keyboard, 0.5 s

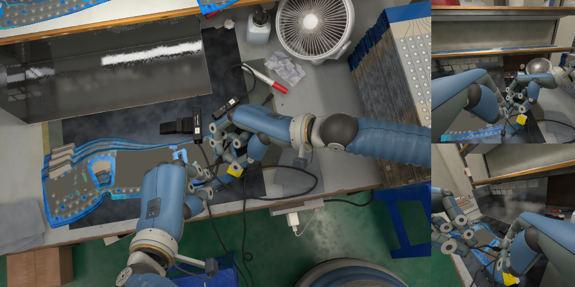R 18 984 202, -53 74 -41, -60 1 80, 0, tips 30 61 176, 34 87 178, 11 72 101, -19 69 90. L -25 901 124, 44 86 26, 30 14 -94, 0, tips 27 -58 200, 31 -85 201, 11 -72 101, -19 -69 89. Camera 1066, 0 97 23, 100 0 0

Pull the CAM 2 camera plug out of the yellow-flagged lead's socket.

R> d4 r5 w7 i1 e1 l3 L> a6 f10 w10 i1 q4 j1
